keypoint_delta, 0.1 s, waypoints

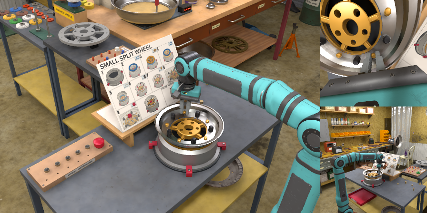R 116 882 1141, 0 100 0, -96 0 29, 13. Base. Camera 986, 1 60 80, 100 -2 0

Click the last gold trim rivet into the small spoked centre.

R500505500496499501505499499 B500500500
